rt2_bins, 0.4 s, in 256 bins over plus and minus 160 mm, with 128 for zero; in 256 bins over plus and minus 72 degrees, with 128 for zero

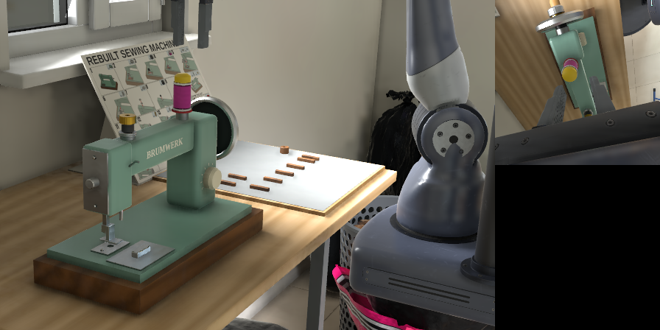R 469 162 361, 0 1 -100, -100 1 0, 37. Base. Camera -222 1313 558, 43 -85 -29, -89 -46 4

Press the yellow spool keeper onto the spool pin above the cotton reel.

0 118 128 143 128 128 128 168 128 128 128
